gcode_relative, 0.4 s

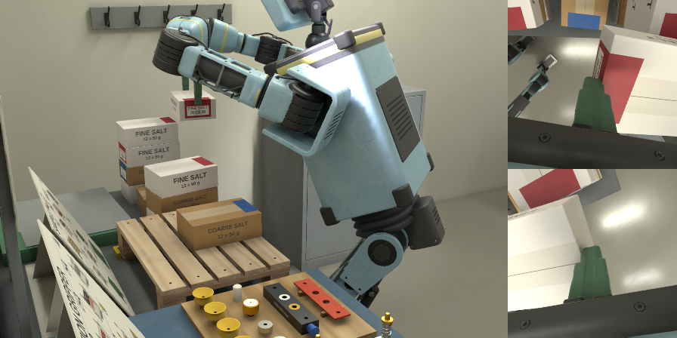R 619 -126 1102, -7 9 -99, 65 -75 -11, 0. L 486 13 1103, 7 -7 -99, 66 -74 10, 0. Base. Camera -435 1513 1453, 42 -85 -31, -90 -44 -1

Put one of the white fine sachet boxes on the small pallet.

T2 G91 G1 X0.0 Y0.0 Z0.0 A0.0 B0.0 C0.0 S0.2
M100 (base) 4.0 -14.0 6.8
